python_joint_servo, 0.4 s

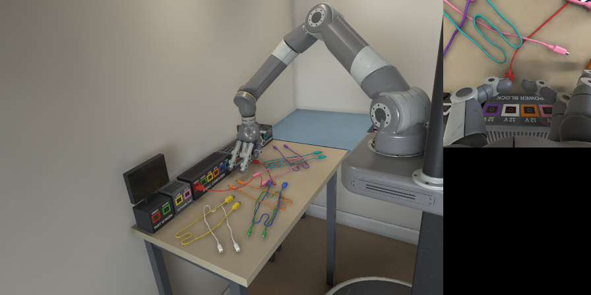R joints 32 49 34 98 -52 53 -84, 629 -70 32, 0 -2 -100, -1 100 -2, 16, tips 0 -22 158, 30 125 157, 0 18 159, -30 125 157. Torso joints 746. Base. Camera -143 940 653, 63 -67 -40, -76 -64 -13
arm.servo_j([0.554, 0.851, 0.597, 1.704, -0.912, 0.933, -1.459])
arm.gripper.move(0.016)
arm.move_thumb(0.000, -0.022, 0.158)
arm.move_index(0.030, 0.125, 0.157)
arm.move_middle(0.000, 0.018, 0.159)
arm.move_ring(-0.030, 0.125, 0.157)
torso.move(0.746)
base.move(0.000, 0.000, 0.000)

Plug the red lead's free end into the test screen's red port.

arm.servo_j([0.551, 0.858, 0.594, 1.701, -0.913, 0.928, -1.456])
arm.gripper.move(0.020)
arm.move_middle(0.000, 0.020, 0.160)
